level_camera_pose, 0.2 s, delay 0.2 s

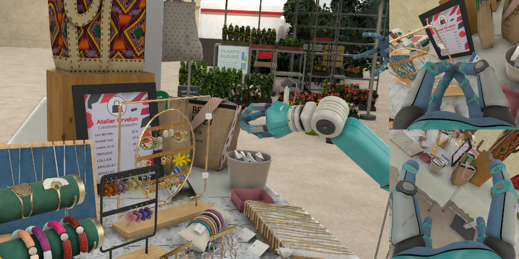R 627 60 1717, -83 30 -47, -42 22 88, 126, tips 0 -73 123, 72 0 123, 0 72 123, -72 0 123. L 132 215 1139, -78 20 59, 49 -39 78, 5, tips 0 10 120, 7 0 120, 0 -8 120, -7 0 120. Camera 460, 1 21 98, 100 -5 0
R657515679417530453458522588126t500500500i500500500m500500500r500500500 L533554535422520559549461578005t500500500i500500500m500500500r500500500

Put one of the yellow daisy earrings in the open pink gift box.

L529563534415529544524448582015t500504503i508500503m500493503r492500503
